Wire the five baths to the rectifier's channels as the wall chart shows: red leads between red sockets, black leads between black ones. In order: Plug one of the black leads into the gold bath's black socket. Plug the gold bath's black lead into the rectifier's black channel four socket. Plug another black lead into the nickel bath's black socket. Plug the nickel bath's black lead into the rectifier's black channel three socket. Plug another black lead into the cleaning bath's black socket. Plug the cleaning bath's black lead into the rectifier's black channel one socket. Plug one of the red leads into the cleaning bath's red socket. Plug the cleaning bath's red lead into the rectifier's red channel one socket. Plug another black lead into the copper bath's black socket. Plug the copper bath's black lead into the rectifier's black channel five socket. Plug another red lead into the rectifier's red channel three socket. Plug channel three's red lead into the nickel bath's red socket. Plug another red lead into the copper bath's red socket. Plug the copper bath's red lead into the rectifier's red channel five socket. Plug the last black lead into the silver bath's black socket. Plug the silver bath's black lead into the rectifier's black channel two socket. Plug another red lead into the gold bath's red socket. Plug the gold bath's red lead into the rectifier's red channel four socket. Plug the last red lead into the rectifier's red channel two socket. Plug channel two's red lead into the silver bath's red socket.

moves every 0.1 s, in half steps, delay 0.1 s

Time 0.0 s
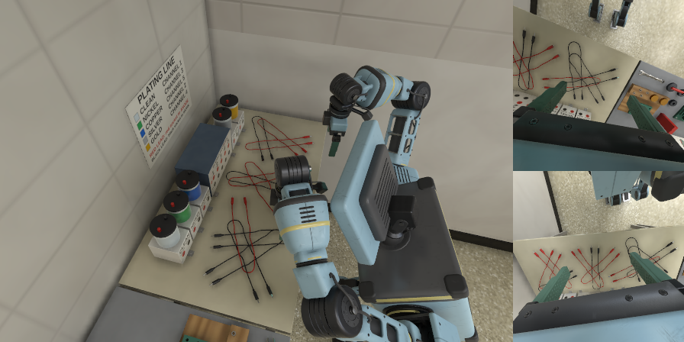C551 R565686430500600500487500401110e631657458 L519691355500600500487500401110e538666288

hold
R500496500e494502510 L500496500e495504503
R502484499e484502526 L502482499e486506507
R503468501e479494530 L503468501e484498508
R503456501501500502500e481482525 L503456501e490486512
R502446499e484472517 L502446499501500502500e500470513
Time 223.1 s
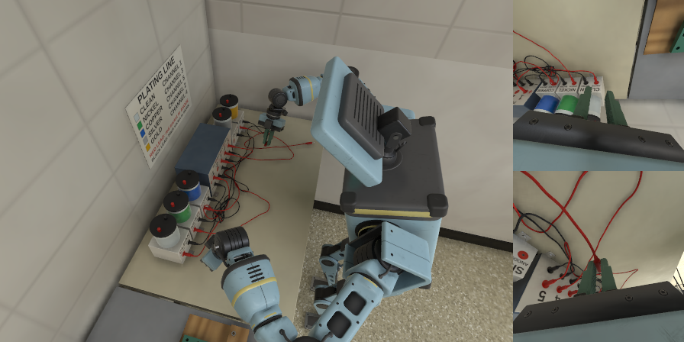C551 R508750488474591467578500438011e595689528 L466726344466591525442500419025e523677264

R449492450500558500500
R449496452500558500500
R449496452500558500500
R450498454500558500500
R452500455500558500500e431488469
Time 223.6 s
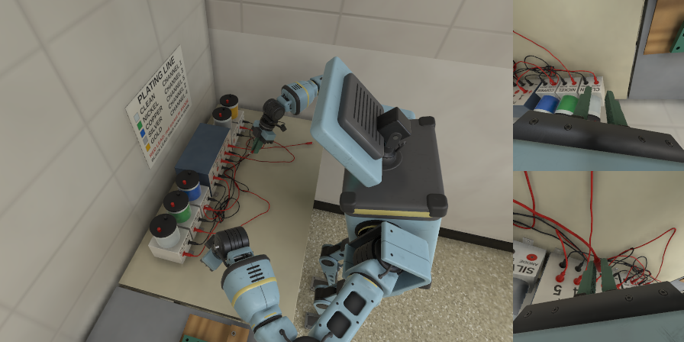C551 R494749475461591485536500407011e581687523 L466726344465591525442500419025e523677264

R454502455500558500500e428490464
R455504457500558500500e424494457
R450510454500556500500
R442512448500554500500
R442526448500542500500
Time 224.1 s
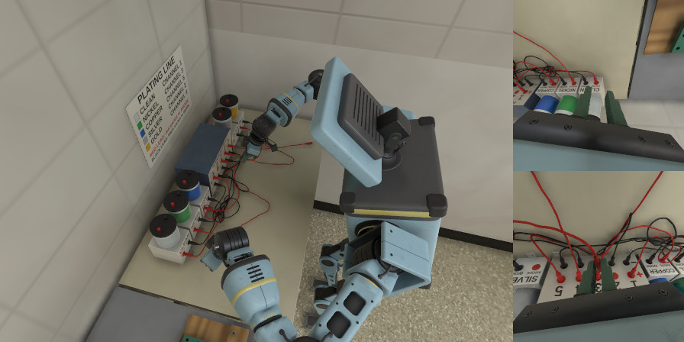C551 R480750462459591507485501401011e559687510 L466726344465591525442500419025e523677264

R448542456498522501500
R463540473499508502500
R483524490
hold
hold
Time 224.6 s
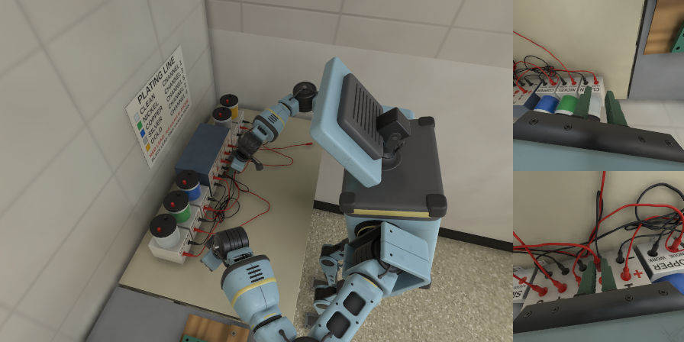C551 R472758456459590511474500403011e550691501 L466726344465591525442500419025e523677264

hold
hold
hold
hold
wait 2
R486498502499500498500
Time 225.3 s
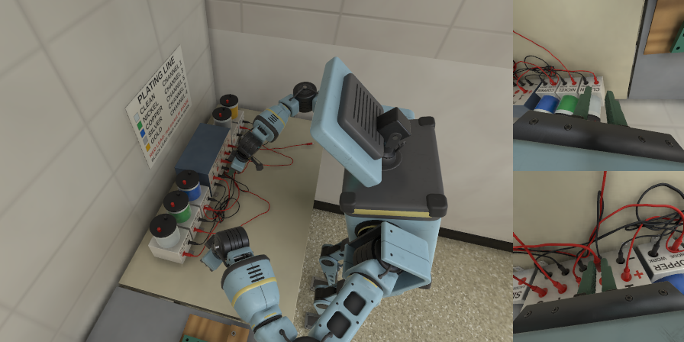C551 R472758456459590511475500403011e550691501 L466726344465591525442500419025e523677264

R472496506
R467496507499500498500e486494481
R469500509
R474498505
R485504504
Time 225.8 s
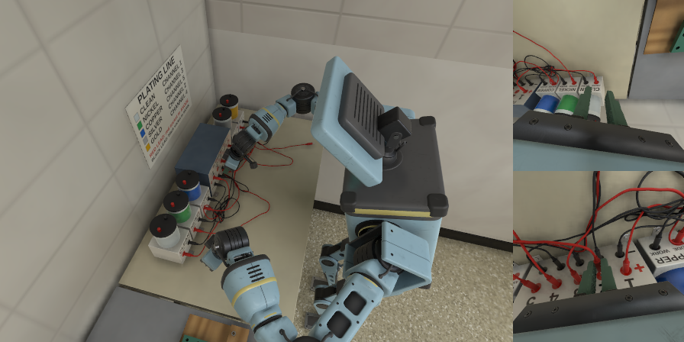C551 R465757458460591511474500403011e547691497 L466726344465590525442500419025e523677264

R487498504
R487498504
hold
hold
R496500499
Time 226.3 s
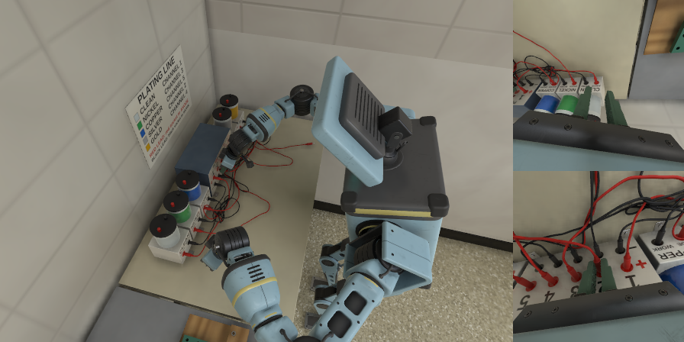C551 R463757459460591511474500403011e546691496 L466726344465591525442500419025e523677264

hold
R496500499
R486500502
R476502505
R472500506
R471500506
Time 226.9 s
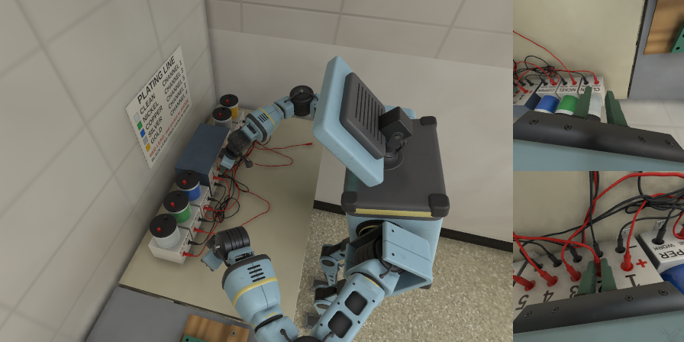C551 R461757459462592511474500403011e545692494 L466726344465590525442500419025e523677264

R474502505
R482502503
R492502500
R499500498
R503500497
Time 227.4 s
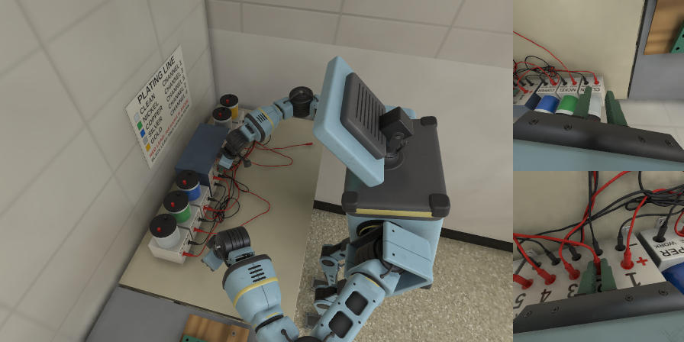C551 R461757459461591511474501403011e545692495 L466726344465590525442500419025e523677264

hold
R501500498
hold
R501500498500500500524
hold
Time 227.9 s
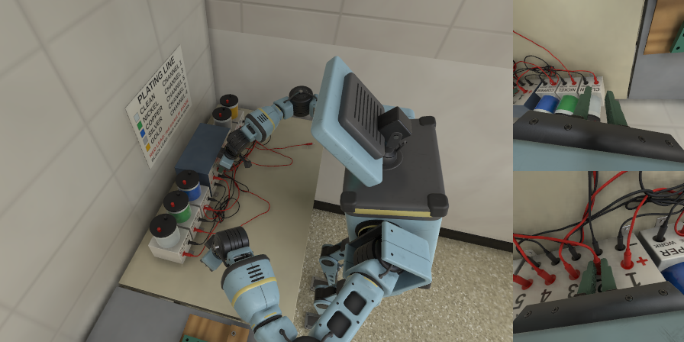C551 R461757459460591511474500403011e546692495 L466726344465591525442500419025e523677264

hold
hold
R504498501
R522480504
R545462512500496500500e530470539
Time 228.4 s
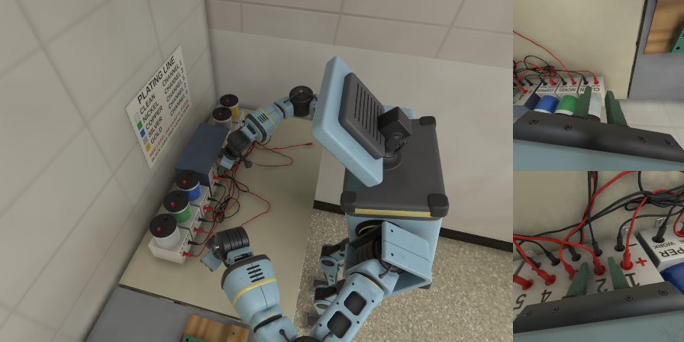C551 R462757459460591511474500403035e547691497 L466726344466591525442500419025e523677264

R568458529500484500500
R584470541500468500500
R581482544500454500500
R568490541499444498500
R558496536499440498500
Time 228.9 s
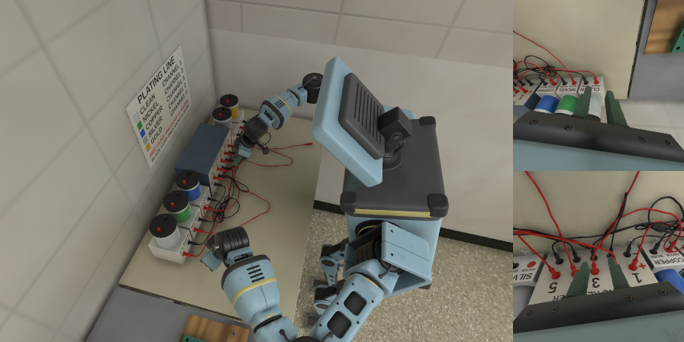C551 R481749467458591500501500400035e566687515 L466726344465590525442500419025e523677264

R555498534500440500500e572498542
R555500534500440500500
R554500537498440501500
R556506538499440498500
R556504538500440500500
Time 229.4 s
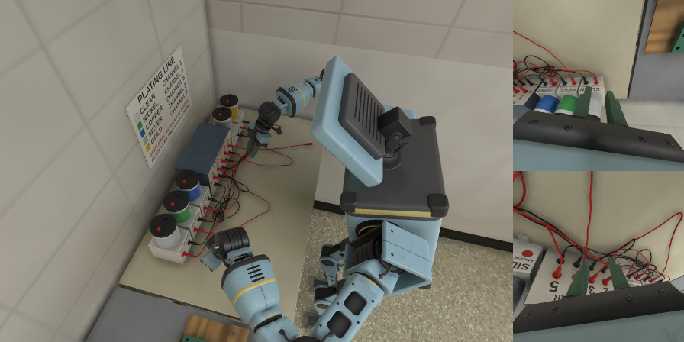C551 R496748477465591477554500416035e585688525 L466726344465590525442500419025e523677264

R558506538500438500500
R559508540500438500500
R559508542500440500500
R559508542500440500500
R559510542500438500500e524498506
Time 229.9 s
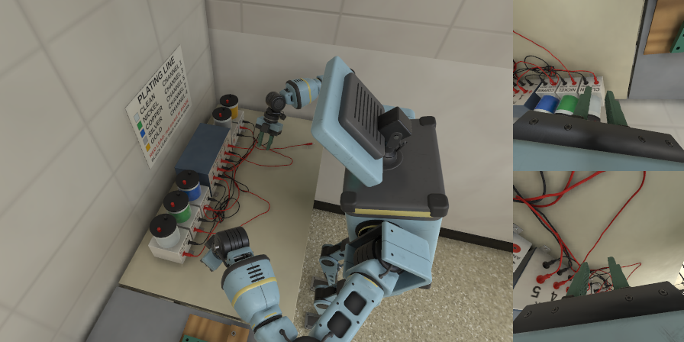C551 R512750488482591462590500457035e596691528 L466726344465591525442500419025e523677264

R559512540500438500500
R559510540500440500500
R559512540500440500500
R557514540500440500500
R556514538500440500500
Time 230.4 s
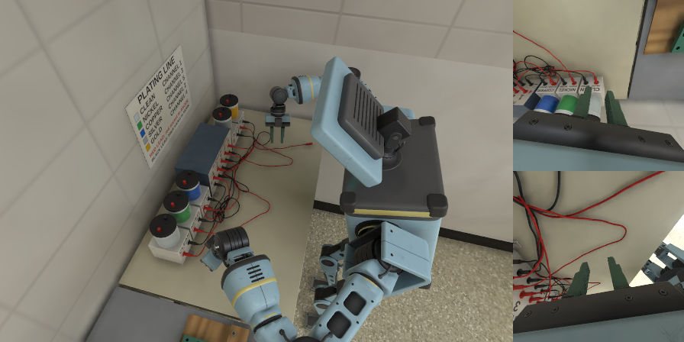C551 R529754500508591459598500518035e601691529 L466726344465590525442500419025e523677264

R554514537500440500500
R554516537500438500500
R553516535500438500500e504496501
R551516534502440499500
R549516534502440499500
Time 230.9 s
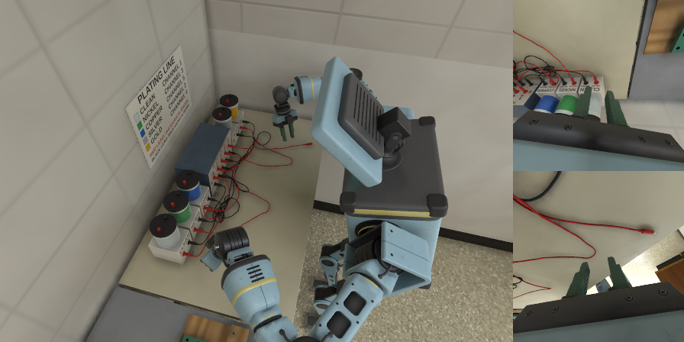C551 R542757509527591467577500564035e604691529 L466726344465591525442500419025e523677264

R551518534500440500500
R558522536500440500500
R565528538500444500500
R567536537499462498500
R561540531500482500500
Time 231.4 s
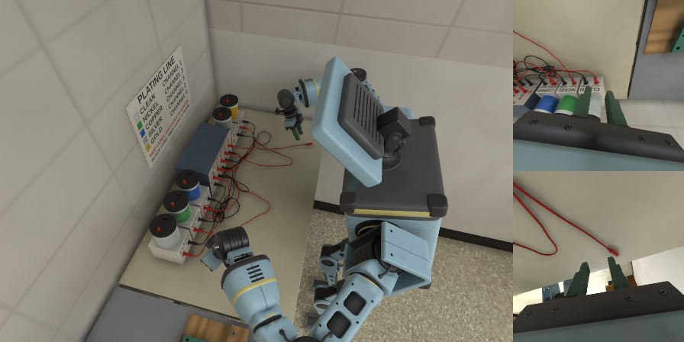C551 R558763518540591486534500594035e612693530 L466726344465591525442500419025e523677264

R538528518
R514512506
hold
hold
hold
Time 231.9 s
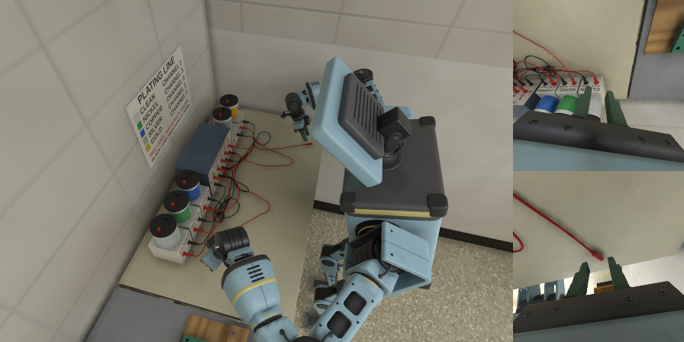C551 R565768521540591487530500596035e616693530 L466726344465591525442500419025e523677264

hold
R507516496500498500500
R515534494
R519542493
R517540493
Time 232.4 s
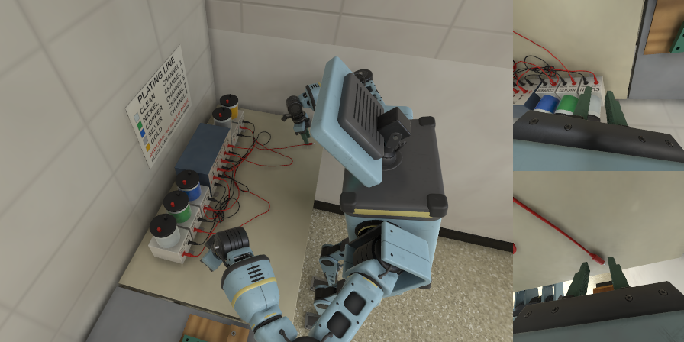C551 R567774520540591488529500596035e616694530 L466726344465591525442500419025e523677264

R512528497
R506512498
hold
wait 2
R502502499500500500465
hold
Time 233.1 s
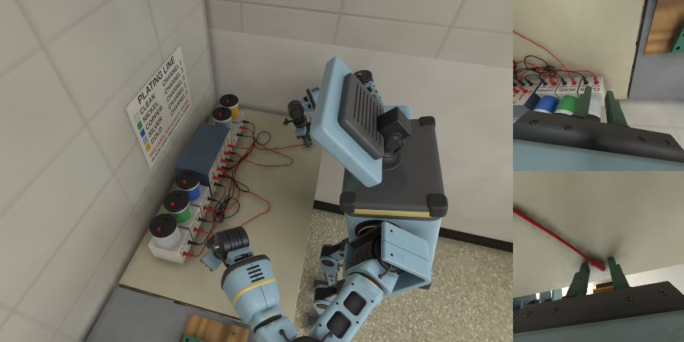C551 R569778520540591488529500596031e617695529 L466726344465591525442500419025e523677264

hold
hold
R498498501
R489476499
R475450499500504500500
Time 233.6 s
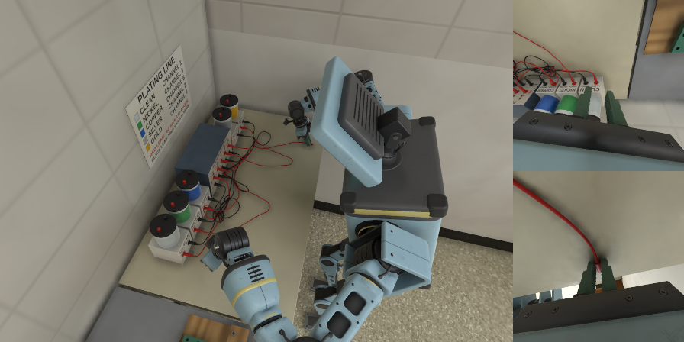C551 R568776520540591488529500596011e617695530 L466726344466591525442500419025e523677264

R455440496500520500500
R440446494499538498500e467488501
R442460493499550498500e467490501
R451472495500556500500e479494500
R458482497500560500500
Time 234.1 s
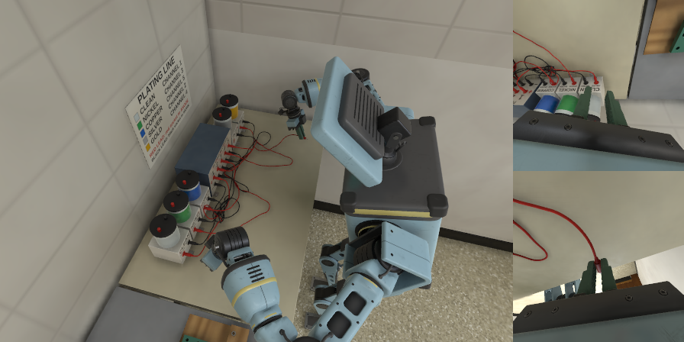C551 R555764518534590475560499580011e610693530 L466726344466591525442500419025e523677264

R458482497500560500500
R457488495500560500500
R455488496501560502500
R455488496500558500500
R455488496500558500500
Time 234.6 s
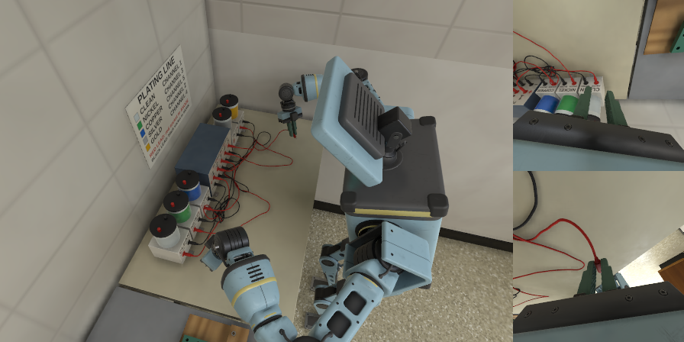C551 R543760518515591461594499535011e609692530 L466726344465591525442500419025e523677264

R451490495500560500500
R451492495500560500500
R451492495500560500500e504492501
R451492495500560500500
R451494495501558502500
